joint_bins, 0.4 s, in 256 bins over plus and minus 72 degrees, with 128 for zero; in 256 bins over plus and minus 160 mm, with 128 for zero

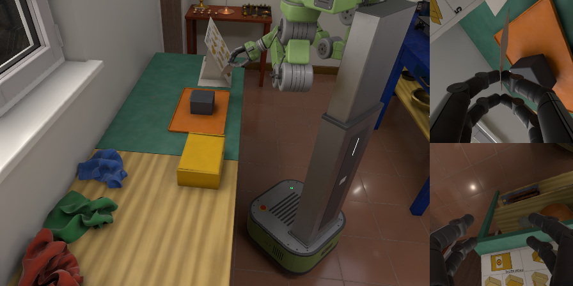R joints 16 -23 87 58 57 -139 -76, 508 -304 197, 24 0 -97, -41 91 -10, 72, tips 19 -44 147, 18 44 146, -18 44 146, -18 -44 146. L joints -41 -37 90 55 -14 -120 80, 495 102 211, 58 57 -58, -74 7 -67, 0, tips 19 5 147, 18 -7 147, -18 -7 146, -18 5 146. Torso joints 722. Base. Camera -583 1132 877, 59 -51 -62, -64 -77 2

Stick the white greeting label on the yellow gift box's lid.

128 128 128 128 128 128 128 146 128 128 128 128 128 128 128 128 128 128 128 128 128 128 128 128 128 128 128 0 128 128 128 128 128 128 128 128 128 128 128 128 128 112 150 142
